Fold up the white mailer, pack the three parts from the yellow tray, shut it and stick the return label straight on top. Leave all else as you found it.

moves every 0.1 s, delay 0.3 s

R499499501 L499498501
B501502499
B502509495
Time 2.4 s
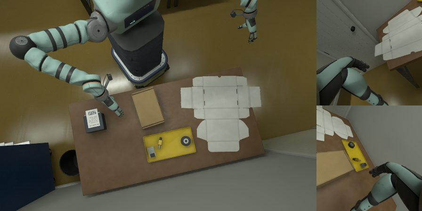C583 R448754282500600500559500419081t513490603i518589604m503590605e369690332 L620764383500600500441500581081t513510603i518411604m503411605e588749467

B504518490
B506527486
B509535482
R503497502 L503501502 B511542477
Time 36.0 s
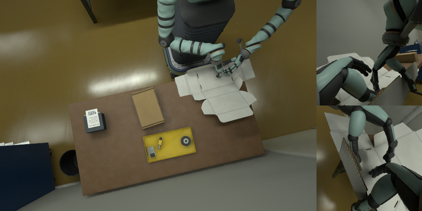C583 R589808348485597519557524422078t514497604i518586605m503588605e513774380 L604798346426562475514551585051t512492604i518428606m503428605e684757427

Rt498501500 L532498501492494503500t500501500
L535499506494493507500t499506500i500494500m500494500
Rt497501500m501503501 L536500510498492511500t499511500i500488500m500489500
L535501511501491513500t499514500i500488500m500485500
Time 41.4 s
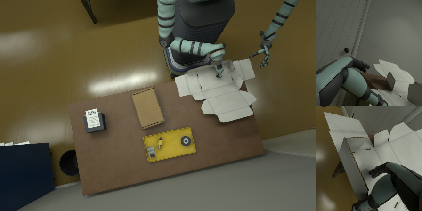C583 R589808348485597519557524422076t513497604i518586605m503586604e513773380 L653802360422522441458550575081t512508604i518413605m503412605e691751446

L497512494
L492504488501499501500
L491498486503499501500
Rm502499503 L492492487506499502500
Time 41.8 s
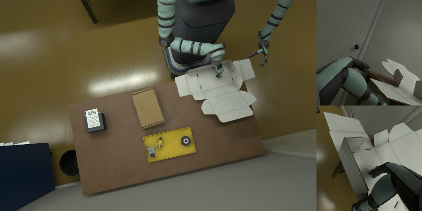C583 R589808348485597519557524421077t513497604i518586605m503586605e513773380 L656811362424514436447544573081t512508604i518413605m503412605e685758447

L495487492509500502500
L496482495511500503500
L496479496512501504500
L494478495512503506500t501500500
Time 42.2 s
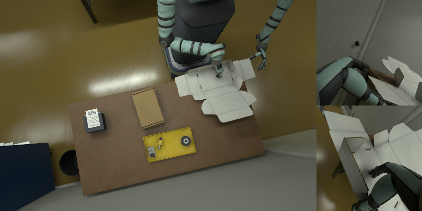C583 R589808348485597519557524421077t513497604i518586605m503586605e513773380 L652810357425516436445537575081t512508604i518413605m503412605e684759445

Rm502500501 L492479494511505507500
Rt500501500 L489482492510507507500
L486485490510508507500
L483488489510509508500t502499501
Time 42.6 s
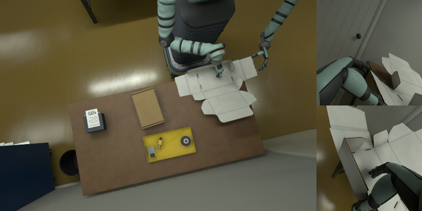C583 R589808348485597518557524421077t513497604i518586605m503586606e513773380 L650802355421522442445519581081t512509604i518413605m503412605e691750447

Rt499500500 L479491486509510508500
L478495484509511508500t503498501
Rm502501501 L477497482510510508500
L477500480510510507500t502497501
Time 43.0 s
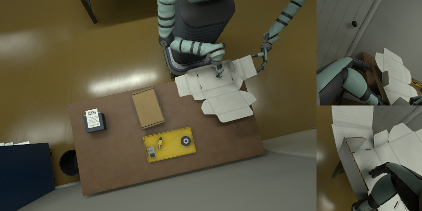C583 R589808348485597518557524421076t513497604i518586605m503586605e513773380 L643796351412520456455500589081t512510603i518413605m503412605e696743441

L479504479510509507500
L481507477510508507500
L484510475510507505500
L488512474511507503500
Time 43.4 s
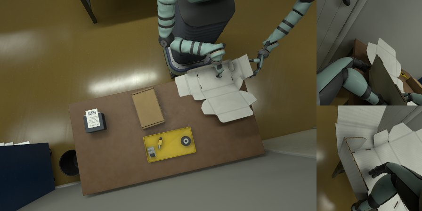C583 R589808348485597519557524421077t513497604i518586605m503586605e513773380 L633796343405513473471482594081t514509604i518413605m503412605e695740427

L491512474512506501500t500497501
L494510476511506500500
L495507480509507499500
L494504484507508499500
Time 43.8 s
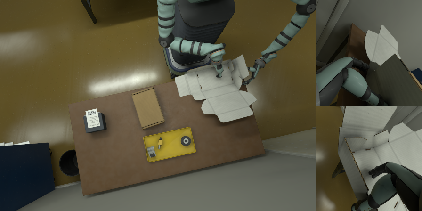C583 R589808348485597519557524421077t513497604i518586605m503586605e513773380 L627801333401509486484466593081t514510604i518413605m503412605e689738408

L492501489504510501500t501496501
L492499495500510502500
L493497500498508503500t501496501
L494494504497505504500
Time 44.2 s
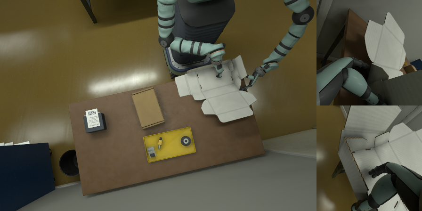C583 R589808348485597519557524421077t513497604i518586605m504586605e513773380 L625804325400510500496455589081t512510603i518413605m503412605e680735393

Rm501501502 L494491509495500504500t501497501
L494488513494497504500
Rm501502502 L495487514495497503500t502500500
Rt498501500 L495488513498498501500i500502501
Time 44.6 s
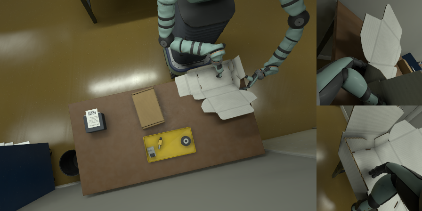C583 R589808348485597519557524421077t514497604i518586605m504586605e513773380 L623802326401505510507458590081t512506604i518412605m503412605e675736389

L495490511501499498500t502502499
L495491509503500495500t502503499
L495492507504500494500t502503499i500503501m501502500
L494494505504498492500t502503499m501504500
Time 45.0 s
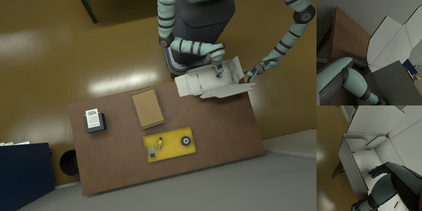C583 R589808348485597519557524421077t513497604i518586605m503586605e513773380 L621798332400503506505462593081t513505605i518411604m503411605e682735394

Rm502503501 L493496502503495489500
L491498501503494487500t501500499m501505500
L490499501502493486500t501498500m501505501
L490500501501493486500t501496500m500505501
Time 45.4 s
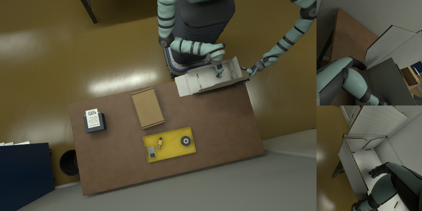C583 R589808348485597519557524421077t513497604i518586605m503586605e513773380 L619796334401514504498457590081t514508604i517413605m503410605e686728396

L490501502500493488500t503496501m500505501
L491503502498494491500t502496501m499505501
Rt499501500m502504501 L493505502497494492500t501496501i501501500m499505501
L495507502496494492500
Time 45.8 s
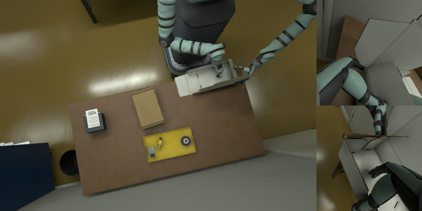C583 R589808348485597519557524421076t513497604i518586605m503585605e512773380 L617796334406534495480458588081t513507603i517413605m504411605e690729402

L496507502497494492500t498496501
L497507501498494492500m498504501
Rt500501500 L498507501499494491500t497497501
L499506501500495492500t496497500
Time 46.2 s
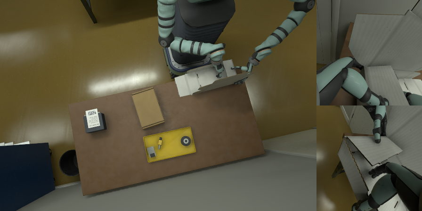C583 R589808348485597519557524421076t513497604i518586605m503586605e512773380 L616798334412544485468465588080t516506603i518414605m505413605e689743414

L499504501500497496500m497503500
Rt499500500 Lt495497500i499500500m497502500
Rt499500500m501504501
Lt495498500
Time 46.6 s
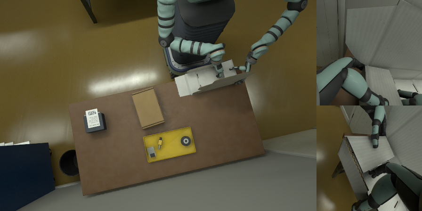C583 R589808348485597519557524421076t513497604i518586605m504586605e513773380 L615800334418553479459471586080t515506603i519413605m504414606e686751419

Lm498502500
Li499502500
Rm501505501 Li499503501
Li499504501
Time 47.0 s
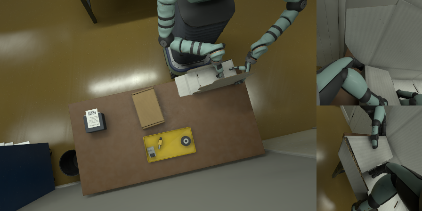C583 R589808348485597519557524421076t513497604i518586605m504586605e513773380 L615800334418553479458471586080t514506603i518413605m503413605e686751419

Lt496498500i500505501m499502500
Li500506501
Li500506501
Lt496498500i500505501
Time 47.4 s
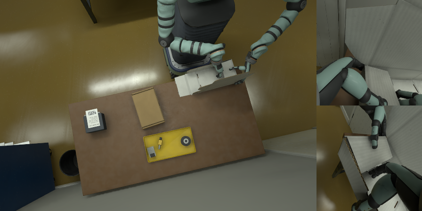C583 R589808348485597519557524422076t513497604i518586605m503586605e513773380 L615800334418553478458471586079t513506603i517414605m503413605e686752419

Li499506501m499501500
Li499507502
Li499507502
Li499508502
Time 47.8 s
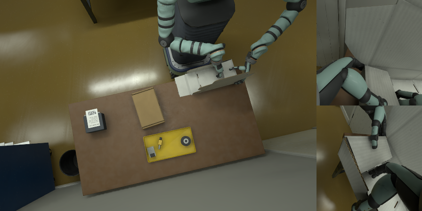C583 R589808348485597519557524422076t513497604i518586605m503586605e513773380 L615800334418553479458471586078t513505603i518417605m503413605e686752419

Li499509502m500501500
Rm501506500 Li499510502
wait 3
Lm501500500
Rm501507501 Lm501499500
hold
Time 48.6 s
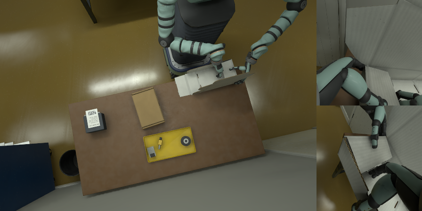C583 R589808348485597519557524422076t513497604i518586605m503586605e513773380 L616800334418553478458470586078t513506603i518418606m504413605e686751419

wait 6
Rm501508501
hold
hold
Rm501508500
hold
hold
hold
Rm501509500
hold
hold
Rm501509499 Li498509501
hold
hold
hold
Rm501509500
Li499509501
hold
hold
hold
hold
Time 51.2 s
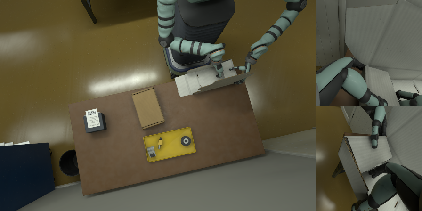C583 R589808348485597519557524422077t513497604i518586605m504586605e513773380 L615800334418553478458470586077t513506603i517419606m504413605e686751419

Li500508502
Lt497498500
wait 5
Rm501510501
hold
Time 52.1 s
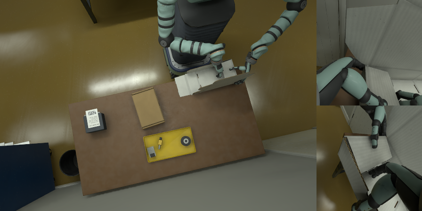C583 R589808348485597519557524422076t513497604i518586605m504586605e513773380 L616800334418553478458470586078t513506603i518418606m504413605e686751419

Lt498497500
Li498510501
hold
Rm501510499 Lt497498500i498509501
hold
Rm501511499
Li499509501
hold
Rt498500500
Rm501511499
hold
Rt499501500
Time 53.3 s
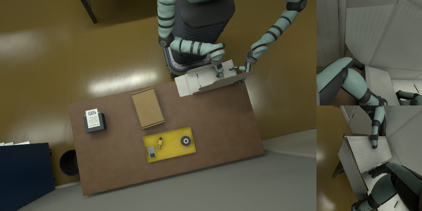C583 R589808348485597519557524422077t513497604i518586605m504586606e512773380 L615800334418553478458470586077t513506603i517420606m504413605e686751419

hold
Rm500511498
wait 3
Li500508501
Li500508502
Rm501511500
hold
hold
Rm501511500
hold
hold
Rt500501500
Li498509501
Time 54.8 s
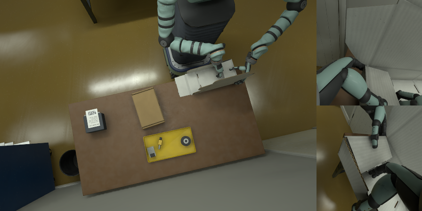C583 R589808348485597519557524422076t513497604i518586605m503586605e513773380 L616800334418553478458470586077t513506603i517419606m504413605e686751419

hold
hold
hold
Rt499500500
Li499509501
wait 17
Rm501512500
Li500508502
hold
Rt498500500
hold
Rm501512499 Li499510501
hold
Rt499501500
Rm501512498 Li498508501
hold
hold
Rm501512499
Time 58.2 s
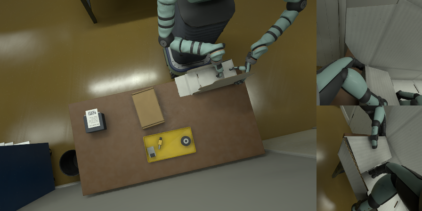C583 R589808348485597519557524421077t513497604i518586605m503586606e512773380 L615800334418553478458470586077t513506603i518420606m504413605e686751419

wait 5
L501501500499493495500
R498508501504499500500 L503501499498487491500
L503500500497484490500
R498508501504500500500 L502499501497484490500t498494502i500502501m500503500
R498509500504500500500 L500500506499486490500t499496502i501496500m500505500
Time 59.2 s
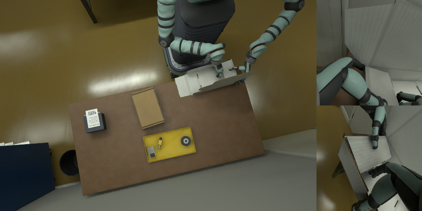C583 R589808348485597519557524422077t513497604i518586605m504587605e513773380 L616800333422557473451473583076t513506603i517421606m504413605e684754421

R498509500504500500500 L498501510501488490500t500493501i501494499m500508500
R498509501504500500500m501510500 L496502511503489490500t500491500i500495499m500511500
R498509500504499499500t499500500m501509500 L495503511505490490500t498494500m500504500
R498509500505499499500 L495503509508490490500t497496501i500504501m500499500
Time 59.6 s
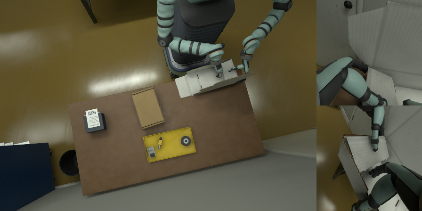C583 R589808348488597519558523422077t513497604i518586605m503588605e511773381 L617800334439566457432483572074t514503605i518418606m504416605e676764427

R497509500505500500500 L497504507510490489500t496493500i500510501m500502500
R497509500504500500500 L498505505510491489500t496493500e472513492
R498509500504499500500m501508500 L498506503511491490500t496493499i500507500m500505500e472511491
R498509500505499500500t498501500 L499506502511492492500t496492500i500505500m500504500
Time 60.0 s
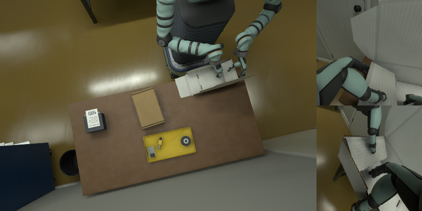C583 R589808348491598520559521422078t514496604i518586605m503588605e510774381 L616800339456578456420488559064t517495605i518417606m504421605e666771429

Rm502507500 L499506502511494494500t496491499i500506500m500505500
L500507501511495495500t497490499i500507500m500506500
Rm502506500 L500508501511495497500t497491498i500506499m500506499
Rt497501500 L500508500511498497500t497490498i500507498m500506499
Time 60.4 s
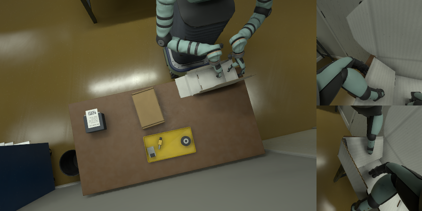C583 R589808348492598520559521422078t514496604i518586605m503588605e509774381 L616802341471589464413490547049t517489605i517426606m504426605e654776425

L500507500512501497500t498488498i500508498m500507499
Rm502505500 L500506500513504496500t496509501i500499500m500500501
L499507499514507496500t496512501i500496500e493497487
Rt496501500m503504500 L499507499514509496500t496515501
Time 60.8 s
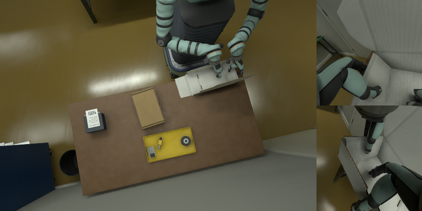C583 R589808348492598520559521422078t514497604i518586605m503588605e509774381 L616804341476595478410487542034t515481603i517435605m504433604e645778423

L499505499513508496500t496510500i501497500
L499505499510503496500i500499500
Rm502504501 L499505500507498497500i500501501
R498508501504499500500 L498505500503492497500t497499500i500501500
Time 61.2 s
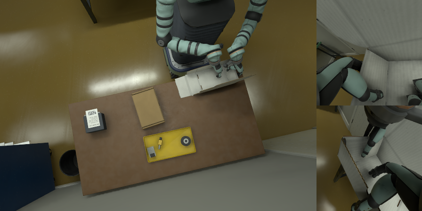C583 R589809348492598520559521422078t514496604i518586605m503588604e509774381 L616807342481598500414483548047t513492605i517432605m504433605e641777417

Rm502503502 L499505500500488497500t498497500
L500504500499487497500t499495500
L500503501499489498500t500494500
Rt496502500m503502501 L500502500499494499500t501493500
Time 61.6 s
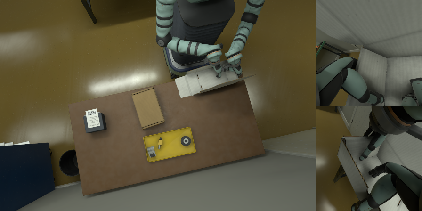C583 R589809348493598521559521422078t513496604i518586605m503588604e509774381 L615809342485599507410483541051t511496604i518432605m504433605e634777414

L500500500t501493500
Rm503502501 Lt501493500
Lt502493500
Rm503501502 Lt502493500
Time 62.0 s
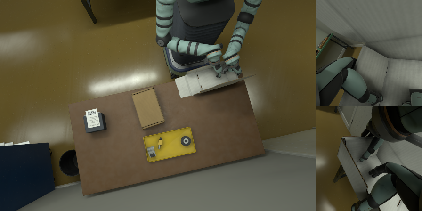C583 R589809348493598520559521422078t513497604i518586605m503588605e509774381 L615810342486599504405486529048t511493604i518432605m504433605e628777414

L502499499t502493500
hold
L501499500t502494499
Rm502501501 L501498500
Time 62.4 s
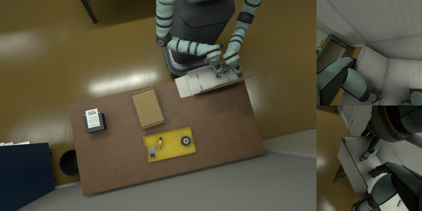C583 R589808348493598520559520422077t513497604i518586605m503587605e509774381 L615810342487599504405486529045t512490605i518432605m504433605e629777414

R498509501m502500501
Rt497501500 L502498500
Lt500496500
Lt499496500
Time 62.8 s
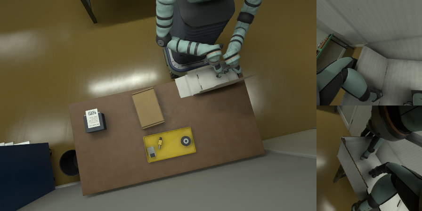C583 R589808348493598520559520422077t513497604i518586605m503587605e509774381 L616810342487599504405486529043t514488604i518432605m504433605e629777415

L502498500t499497500
Lt498497500
Rm502499502
L501498501
